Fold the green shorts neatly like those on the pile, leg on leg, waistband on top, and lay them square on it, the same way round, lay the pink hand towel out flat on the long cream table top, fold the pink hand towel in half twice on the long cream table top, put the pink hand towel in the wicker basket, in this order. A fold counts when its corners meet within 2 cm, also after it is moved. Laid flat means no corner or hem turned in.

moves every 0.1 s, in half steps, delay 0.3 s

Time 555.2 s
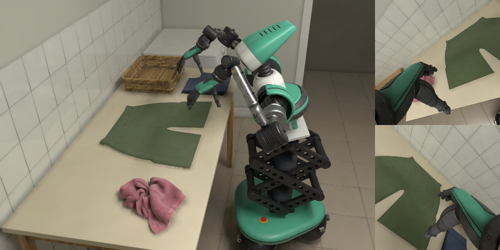C531 R499697715500600500400500506096t515488623i521606624m504606625r487607622l472604602e554679789 L514691611501600501600499493096t515512623i521394624m504394625r487393622l472396602e574698555

hold
B501500505
B503500517
B506500532
R499500497 B509501547
B512502559
B514502567
B514501570
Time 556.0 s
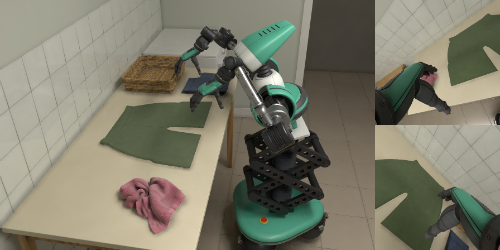C531 R496697707500600500400500499096t515488623i521606624m504606625r487607622l472604602e547679785 L517691605500600500600500500096t515512623i521394624m504394625r487393622l472396602e579698553

B513501568
B512501563
B510501554
B508501541
B505501526
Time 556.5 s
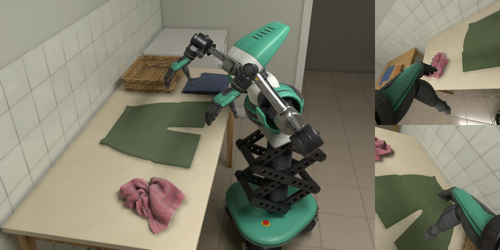C531 R485698675500600500403500475096t515488623i521606624m504606625r487607622l472604602e517679765 L531691581500600501597499525096t515512623i521394624m504394625r487393622l472396602e604698547

hold
hold
Lm500501500r500501500 B500500500
R491502501500498500500t500506501i500494501m500494500r500494500l500496502 L494502504500504500500t500494501i500506501m500506500r500506500l500504502
R480508497502496501500t500511501i500489501m500488500r500488500l500491504 L487508506500510500500t500489501i500511501m500512500r500512500l500509504
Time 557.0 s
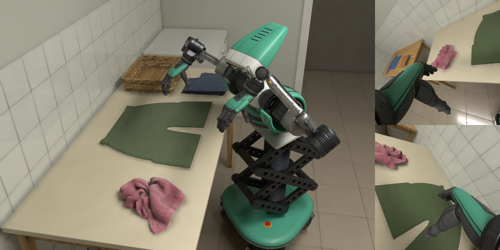C531 R484698661500600500407500464096t515488623i521606624m504606625r487607622l472604602e503679750 L539692572500600501594499535096t515512623i521394624m504394625r487393622l472396602e618698546

R467512496503492503500t500511501i500488501m500488500r500488500 L481514512500516500500t500488501i500512501m500512500r500512500
R458514497502490505500t500512500i500488500m500488500r500488500 L474516518500522500500t500487500i500512500m500512500r500512500l500504502
R448516497502488505500t500512500i500489500m500488500r500488500l501494503 L468520522500526500500t500488500i500511500m500512500r500512500l501506503
R439520496502486505500t500512500i500489500m500488500r500488500l501490503 L464524523500530500500t500488500i500511500m500512500r500512500l501510503
R435522497502486505500t500512500i500489500m500488500r500488500l500487502 L461526524500534500500t500488500i500511500m500512500r500512500l500515502
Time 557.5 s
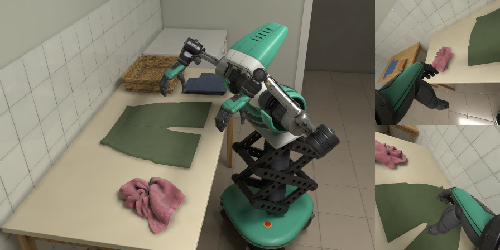C531 R478699660498600502408499460080t515499624i521593626m504594625r488594622l472596606e502680750 L536694574500600501596500527079t515500624i521407626m504406625r488406622l472404606e618698546

R437522498504486506500t500504500i500499500m500499500r500495500e496512500 L461526524499534502500t500496500i500502500m500501500r500505500l500509501
R439522496504484506500t501517498i500492499m500496499r500496500l500493500 L463526525499534502500t501483498i500508499m500504499r500504500l500507500
R439520496504484508500t500501500i500496500m500496500r500497500l500497500 L465524525502534501500t500499500i500504500m500504500r500503500l500502500
R439520496502484507500t500502500l500496500 L463524525502534501500t500499500m500505500l500503500
R441520497502486505500t500505500i500496500m500498500l500498500 L464524523500532500500t500492499i500506500m500503500
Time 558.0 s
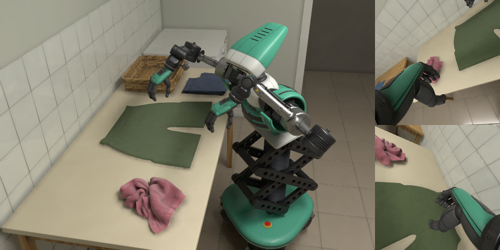C531 R461705660494600505414497449051t515514624i521580626m504581625r488579622l472582609e500685750 L526700581500600500600500497050t515485624i521420626m504420625r488421622l472418609e614698546

R444520496504486506500t501521496i500489498m500496499 L466524522499532502500t500501500i501500500m500501500
R446520497504484508500t500498500i500501500m500499500 L466524522499534502500i500499500
R448520497504484508500 L468524522500534500500
R448518497502486505500t499487502e493508489 L468522522500532500500
R449520498502486505500i500502500e494504487 L469522520500532500500e473494503
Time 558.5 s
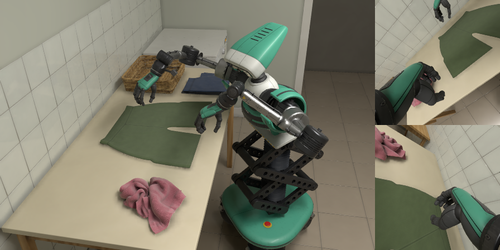C531 R445710659488599507423495436025t516531623i521568624m504574625r488576622l472578609e498689748 L517707587500600500594500466036t515477624i521427625m504425625r488424622l472422609e607697545

R452518497504484508500 L471524519502534501500
R454518498504484508500 L474522518502534501500
R456518498502486505500 L475522516500534500500
R458518499502486505500 L475520516499534502500
R460518498504486506500 L477522517499532502500
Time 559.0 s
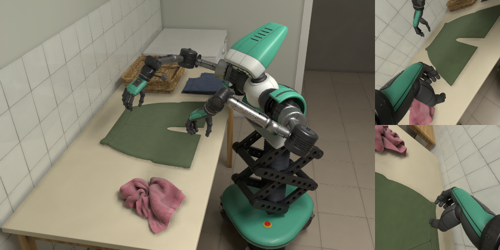C531 R431716658481598508434493426042t515518625i521575625m504575625r488576622l472578609e495692745 L508713593501600501579500438041t515481624i521425625m504425625r488424622l472422609e598696545

R465516497504484506500 L479522516500532500500
R467516498504484506500 L482520514500534500500
R468516499502486507500 L482520513500534500500
R470518500502486507500 L485520511500534500500
R474516501504484506500 L486520510500532500500
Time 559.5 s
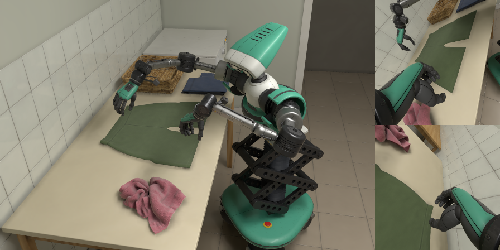C531 R419721658475596508446493416042t515518625i521575625m504575625r488576622l472578609e493696739 L501720598500600500552500415041t515481624i521425625m504425625r488424622l472422609e586698546

R477516500504484506500 L488518508500532500500e466500511
R481516499504486506500 L490518509500534500500
R481518499504486506500 L492522510500534500500
R470534500504486506500 L489542511500532500500
R457552501506486507500 L484562513498530499500
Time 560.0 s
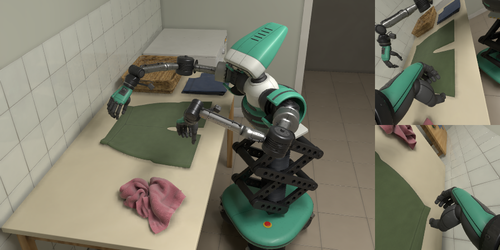C531 R412725658469595508458493410042t515518625i521575625m504575625r488576622l472578609e492698736 L498725600500600500526500404041t515481624i521425625m504425625r488424622l472422609e578699549

R451564501506486507500 L482574514498530499500
R453564499506486507500 L484576515500530500500e467522515
R468554501506486507500 L491566512500528500500
R482542502506488507500 L495550507500524500500
R491528501504492506500e500506489 L498534506499518502500
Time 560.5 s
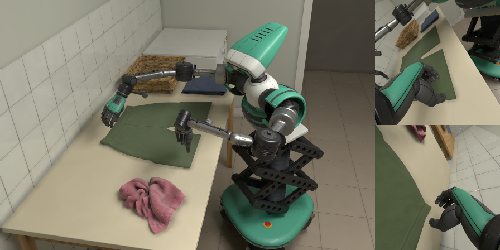C531 R401738658463593508471496405042t515518625i521575625m504575625r488576622l472578609e490704729 L494740604501600500497500400041t515481624i521425625m504425625r488424622l472422609e568704552

R496518499503494503500 L499522502499512502500
R500506500 L502510501
hold
hold
hold
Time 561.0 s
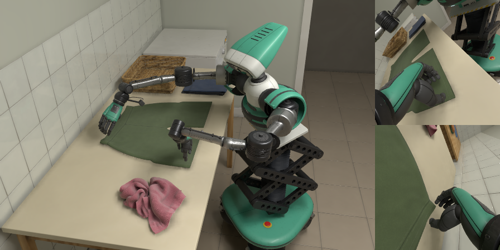C531 R397747657459591508479500402042t515518625i521575625m504575625r488576622l472578609e489708723 L493751605500600500479500402041t515481624i521425625m504425625r488424622l472422609e563708555

hold
hold
L500498500
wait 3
R500502500 L500502500
R499506497 L501504498
R496512494 L501508498
R496518492 L503512499
R495524492 L503516497
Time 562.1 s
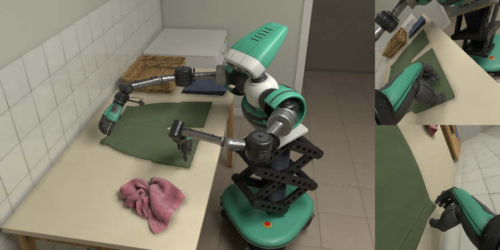C531 R397747658459591509479500402042t515518625i521575625m504575625r488576622l472578609e489708723 L493751605500600500479500402041t515481624i521425625m504425625r488424622l472422609e563708555

R493526491502500501500 L501516496
R493522491 L501514498501502498500
R495518492 L501514498
R496514494 L501510498500500500500
R497510497 L501506498
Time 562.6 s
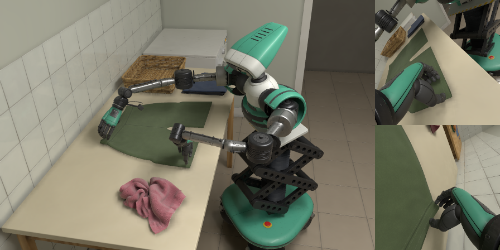C531 R395753655459591509479500402042t515518625i521575625m504575625r488576622l472578609e490711717 L493755604500600500479500402041t515481624i521425625m504425625r488424622l472422609e563710555

hold
hold
hold
R500500500 L500500500
R500502500 L500504500
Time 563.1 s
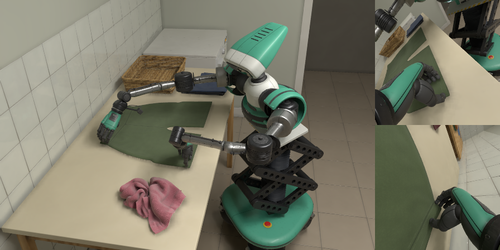C531 R394756654458591509479500402042t515518625i521575625m504575625r488576622l472578609e490712714 L493757604501600500479500402041t515481624i521425625m504425625r488424622l472422609e563711555

R498504499 L502506501
R497506501 L502506501
R497506501 L500504500
R497506501 L500506500
R497506501 L500506500
R497508501 L500508500
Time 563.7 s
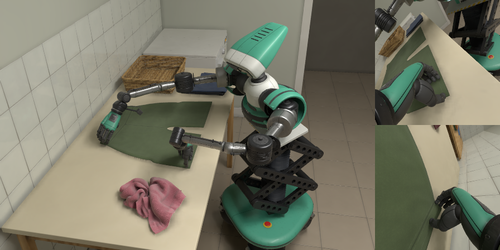C531 R394757654458590509479500402042t515518625i521575625m504575625r488576622l472578609e490712713 L493758604500600500479500402041t515481624i521425625m504425625r488424622l472422609e563712555

hold
L500506500i500499500
R497508503
hold
Ri500501501 Li500498500
R497510503t500501500 L500508500m500499500
Lm500499501
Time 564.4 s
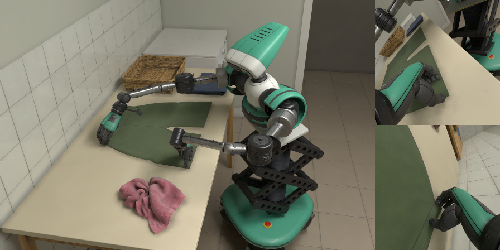C531 R394758654458590508479500402041t515518625i521574625m504575625r488576622l472578609e490713712 L493759604500600501479501402041t515481624i521426625m504426625r488424622l472422609e563712555

Ri500502500 Lm500498501
Li501498501
Li501497501
hold
Rt500506500i500496500m500495500r500495500l500494500 Lt500495500i500504500m500504500r500505500l500504500
Lm500505500
R497508503m500495500r500495500l500495500 Li500504500r500505500l500504500
Rt500505500i500496500m500495500r500495500l500495500 L499506497t500496500i500504500m500505500r500505500l500505500
Rt500505500i500496500m500495500r500495500l500495500 Li500504500m500505500r500505500l500505500
Rt500505500i500496500m500495500r500495500l500495500 L499508497t500496500i500504500m500505500r500505500l500505500
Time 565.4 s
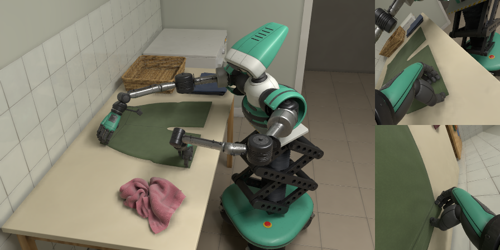C531 R393758654458590508479499402035t515522625i521573625m504571625r488572622l472573609e490713711 L493759604500600501479501402036t515478624i521428625m504428625r488428622l472425609e563712555

Rt501506500i500496500m500495500r500495500l500495500 L501508498t500496500i500504500m500505500r500505500l500505500
R497510503t501506500i500496500m500495500r500495500l500495500 Lt500496500i500504500m500505500r500505500l500505500
Rt500506500i501496500m500495500r500495500l500495500 Lt500496500i500504500m500505500r500505500l500505500
Rt500506500i501496500m500495500r500494500l500495500 Lt500496500i500504500m500506500r500505500l500506500
R499510504t500506499i500495500m500495500r500494500l500495500 Lt500496500i500504500m500506500r500505500l500506500
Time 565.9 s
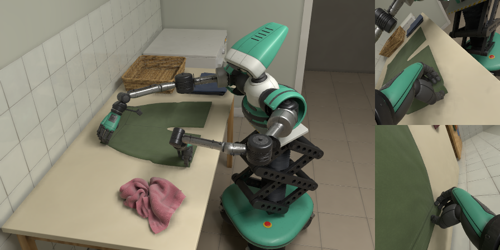C531 R393758654458590508479499402024t515528625i520569625m504564625r488565622l472566609e490713711 L493759604500600501479501402026t515474624i521433625m504433625r488435622l472432609e563712555

Rt500507499m500495500r500494500l500495500 Lt500496500i500504500m500506500r500505500l500506500
Rt500506500i500495500m500495500r500494500l501495500 Lt500495500i501504500m500506499r500505500l500506500
Ri500494500m500494500r500494500l501495500 Lt500495500i501504501m500506500r500505500l500506500
Rt500505500m500494500r500494500l500495500 Lt500495500i500504501m500506500r500506500l501506500
Rt500507500i500493500m500494500r500495500l500495500 Lt500494500i500505500m500506500r500506500l501506500
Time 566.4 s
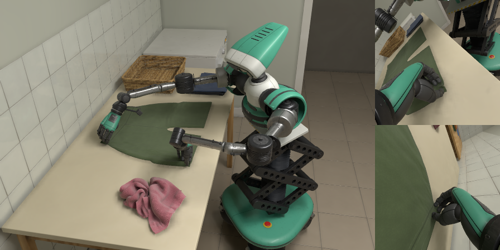C531 R393758654458590508479499402009t515537624i521565626m504556626r488556622l472558609e490713711 L493759604500600501479501402014t515468624i520439625m504439626r488443622l472441609e563712555

Ri501493499m500495499l500496500 Lt500494499i500507499m500501499r500505500
Ri501496499m500498499r500499499l500498500 L500508496t501493499i500507499
Rt502519493i500488496m501493497r500499499l500499500
Rt504534484i499482493m501489494 Lt503482494i499510496m501506498r500500499l500499500
Rt506542475i498477490m501486492 Lt505468485i499518492m501511496
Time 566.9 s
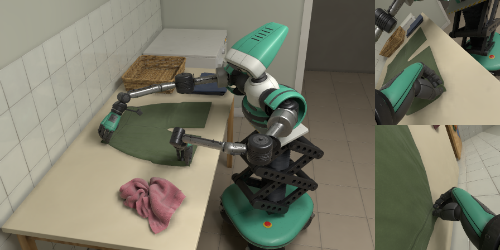C531 R393757654458590508479499402000t515543626i521560626m504549626r487548622l472550609e490713711 L493758604500600501479501402005t514464625i521444626m503444626r487451622l473450610e563712555

Lt507458475i498524487m501513494
Rt506535478 Lt507459476
Li496523488l500501500
Lt506461477
Li497525488m501512495r500501500
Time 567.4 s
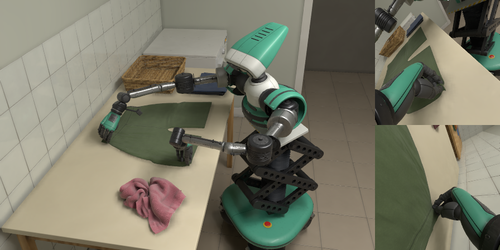C531 R393757654458590508479499402000t515554622i523557626m504545624r487547621l472549609e490713711 L493758604500600500479500402000t515459624i523446626m504447625r487452621l473450610e563712555

R499512502
Lt507461477
Lt507460477
hold
Li497526488
R501510503
Lt507460476m502513493
Lt507459476i497526487
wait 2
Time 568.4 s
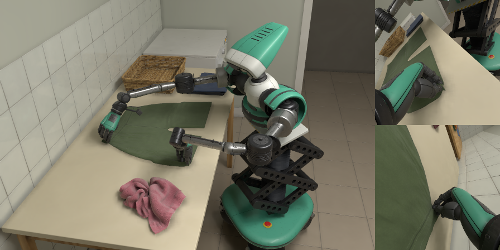C531 R393757654458590508479499402000t515555622i523556626m505545624r487547621l472549609e490713711 L493758604500600500479500402000t514458624i522445627m503447626r487452622l473451610e563712555

hold
hold
hold
hold
hold
hold
hold
hold
hold
hold
L503508499
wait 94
R499508504 L500502500
R500504504 L502498501501500498500
R500498506503500499500 L501490503
R502490507 L502482505
R504482508503500499500 L502474507502500501500
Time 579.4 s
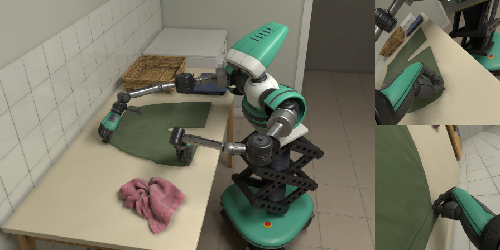C531 R393757654458590509479500402000t515555622i524557626m505545624r487547621l472549609e490713712 L493758604500600500479500402000t516459624i522445627m508447626r487452622l473451610e563712555

R504476506503500499500 L502468507
R504474506504500500500 L502466507503500499500
R504476506 L501468509
R502480505503500499500 L500472506
R502482505 L500476506502500501500
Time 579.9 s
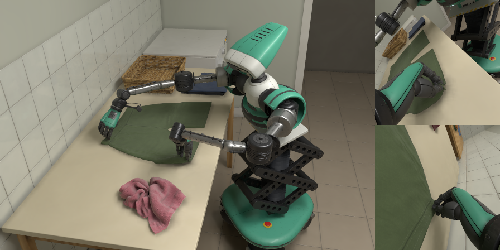C531 R394753656459591510479502402000t515555622i524557626m505545624r487547621l472549609e490711713 L494752606500600502479502402000t516459624i522445627m508446626r487452622l473451610e563711555

R504486501t500488503i497499500m499505501r500504500l500504500 L500482504
R502490501t499487502i498499500 L501488503
R502496501i499499500
Rt500503497i499492498m500502501l500501500
Rt499499499i500496499m499503501
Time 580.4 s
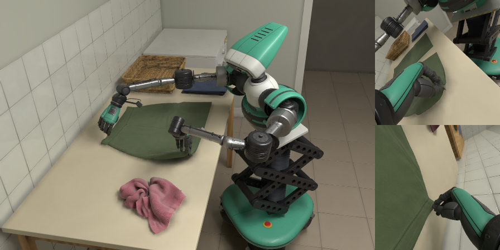C531 R395748657460591512479504402000t516552623i523558626m504546624r488549621l472551609e490708715 L494745608501600503479503402000t516459624i522445627m508446626r487452622l473451610e562709556

Rt499498500
Ri500498499
Rm500503502
Rm500503502
R500502500
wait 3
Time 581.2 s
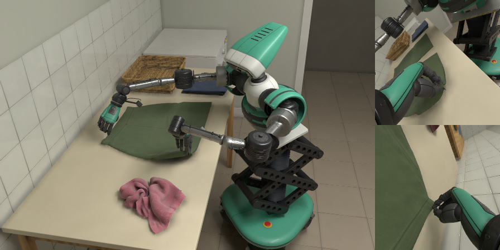C531 R395748657460591512479504402000t516548622i523557626m504547624r487551621l472553609e490708715 L494745608501600503479503402000t516459624i522445627m508446626r487452622l473451610e562709556

R501498498501502498500t498495501i499500500m499506502r500503501l500503501
R501498496501504498500t498482503i500511501m499516503r500511502l498514502
R502498494499506497500t498467503i501520501m499533504r500528501l499524501
R502500494498508499500t499467501i499521500m500530501r500530499l500526499
R502500490497510497500i499518499m501518498r500521499l501518498 L502500501
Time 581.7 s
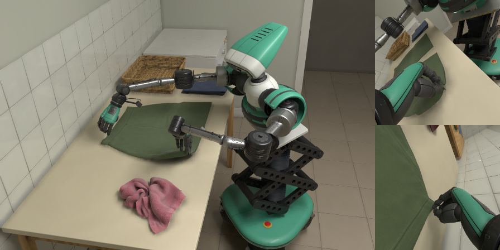C531 R395748657461591513478504402000t515546622i522557626m503549625r487552622l472555610e490708714 L494745608501600503479503402000t516459624i522445627m508446626r487452622l473451610e562709556

R502500490497512497500t501490499i499510499m501508498l502510498
R502498488497512497500t501497500r500502500
R502498488497512497500i499501499
R502500490497512497500l500501500
R501500492497512497500t500501500
